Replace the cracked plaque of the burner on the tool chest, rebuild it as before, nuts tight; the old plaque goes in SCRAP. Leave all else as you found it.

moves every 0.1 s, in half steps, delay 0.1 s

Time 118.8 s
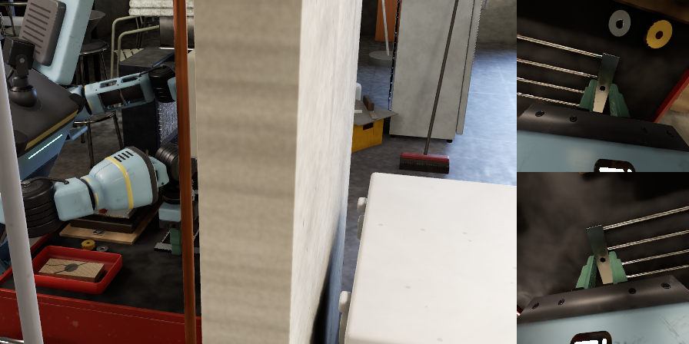C523 R456694587500600500522500598024e391647548 L472694661500600500521500598024e434636729

R500496500 L500494500
R499474502 L500474500
R493450503 L496448502
R472432513 L472430513e487460520
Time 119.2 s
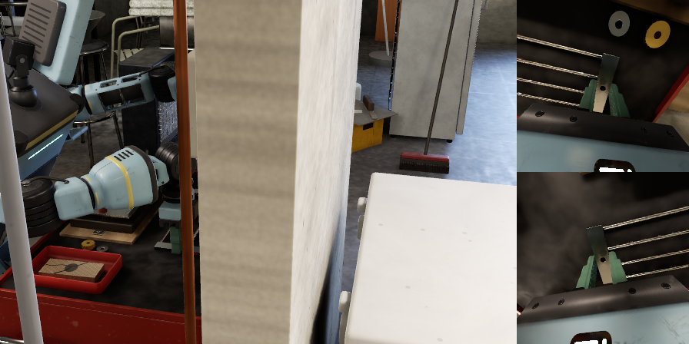C523 R456692588500600501522500598024e391646548 L472692661500600500521500598024e434635729

R448428526 L449426524e480454542
R431430534 L431430534e476456556
R423440538 L423440538e475464557
R422446540 L420446539e475472557
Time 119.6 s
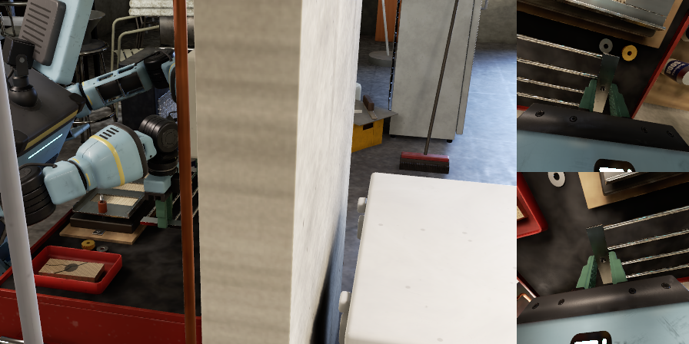C523 R446678592500600501522499598024e387639545 L462677666501600500521500598024e430626737

R419452540e475456491 L417452539e473474556
R413464542500500500500e470448490 L413464542e470478557
R409478546e477462492 L408478543e470486557
R407490547e484478495 L407490545e471492555
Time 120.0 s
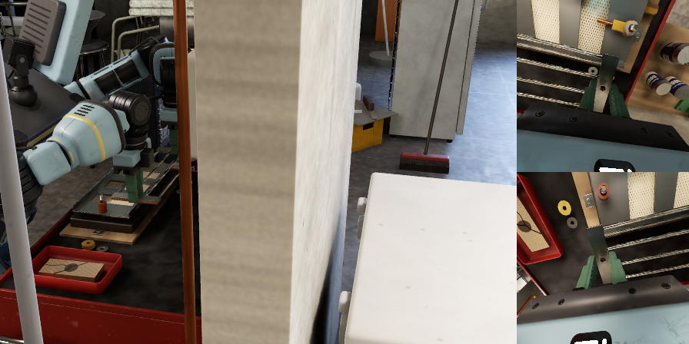C523 R428667601500600500522500597024e382630543 L444667674501600500521500598024e424620749

R414498544e489484498 L413498542e472496551
R438514534 L434514531
R464522519 L460522517
R485516509 L482516505
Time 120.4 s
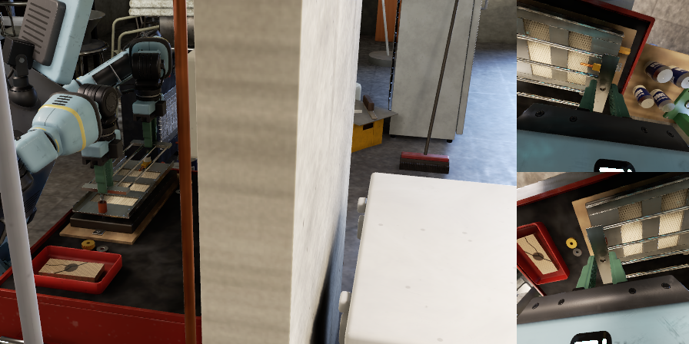C523 R411667610500600500522500597024e379627542 L427667683501600500521500598024e418619760

hold
L498500499
hold
R502500501
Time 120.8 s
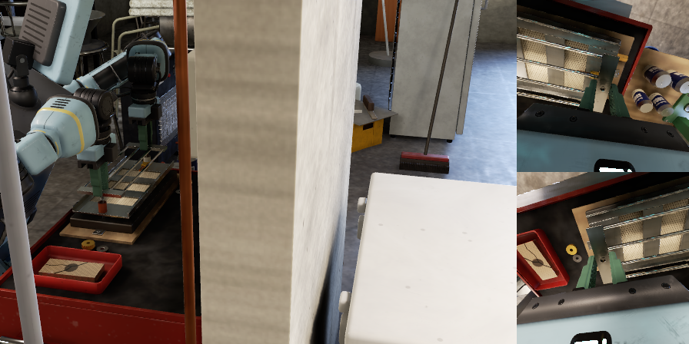C523 R409669611500600501522500597024e379627541 L424669684500600500521500598024e418620762

L501502498
R503500502498500499500
R503504502 L500506500
R501508503 L500508500502500501500
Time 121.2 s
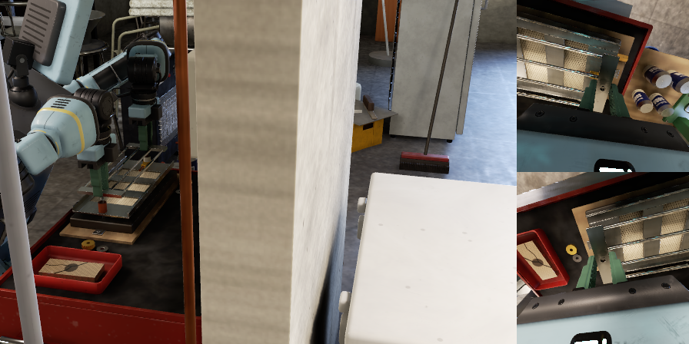C523 R409670611500600500522500598024e379628542 L424670684500600500521500598024e418620762

R502510501 L500510500
R502508501 L498510499
R502508501 L498510499
R502508501 L500510500
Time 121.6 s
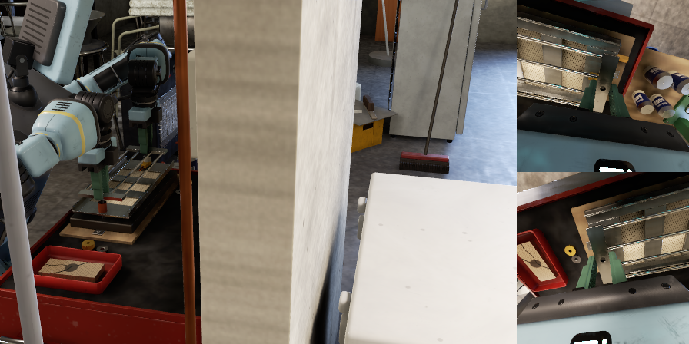C523 R409672611500600500522500598024e380629541 L424672684500600500521500598024e419621762

R500508500 L500508500
R500506500 L498506499
R500504500 L498506499
R502504501 L500506500
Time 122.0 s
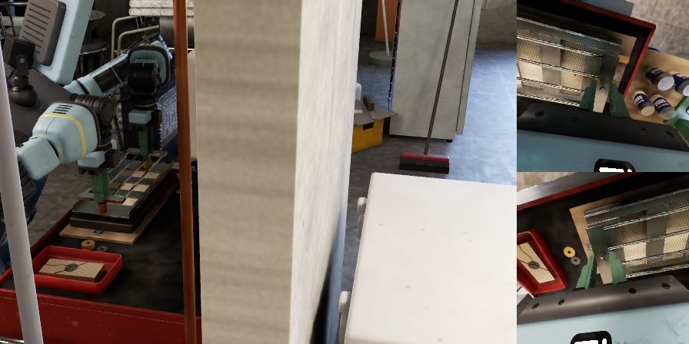C523 R409674611500600500522500598024e380629541 L424674684500600500521500598024e419622762

R501504503 L500504500
R501504503 L500504500
R500506500 L498506499
R500506500 L498506499
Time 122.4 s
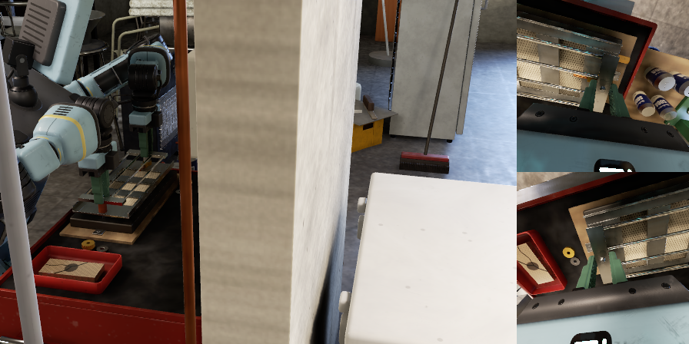C523 R409675611500600500522500598024e380630541 L424675684500600500521500598024e419622762

hold
L500502500
hold
hold
L500498500500500500500
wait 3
R502502501500500500512 L500500500500500500512
hold
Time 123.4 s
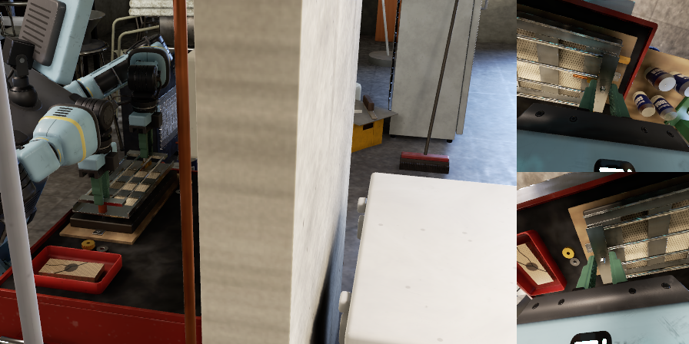C523 R409675611500600500522500598024e380630541 L424675684500600500521500598024e419623762

hold
hold
R498490499 L500492500
R498468499 L500470500
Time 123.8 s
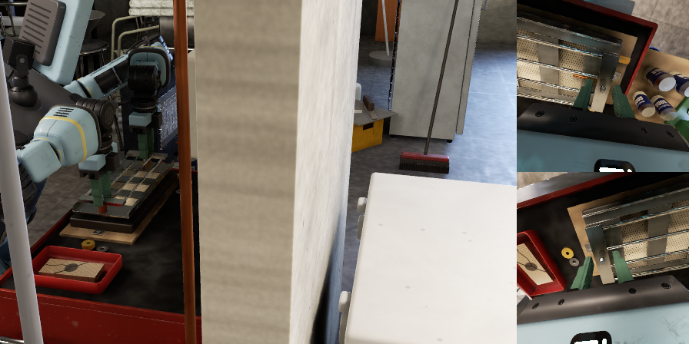C523 R409675612500600500522500598036e380630541 L424675684500600500521500598036e419623762

R502454489 L510456492
R505460463500500500503 L536460471500502500503
R509476434 L560476451
R515492414e452514457 L577490440e528494435
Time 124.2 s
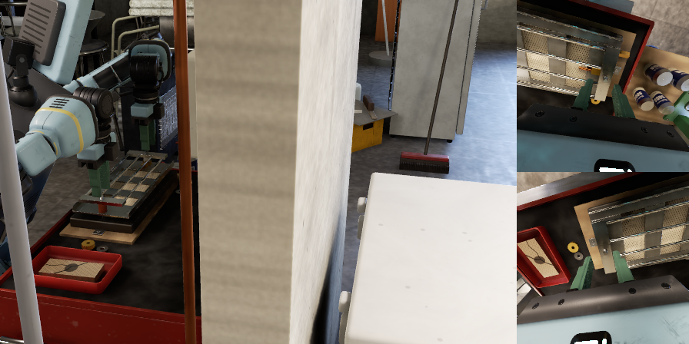C523 R409668608500600500522500598039e378628540 L428668682500600500521500598038e420620758

R515510414 L581506438e527500432
R511536431 L576526442e528512435
R507560452 L561548454498502499500e525522450
R504570479 L534570477
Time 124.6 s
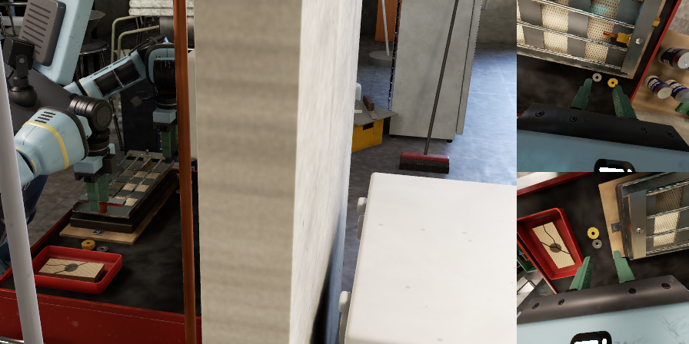C523 R412670591500600501522500598039e368634531 L444669669500600501522500598039e426620744

R500570496 L512580493
R500554500 L502568501
R500536500 L500546500
R500518500 L498522499
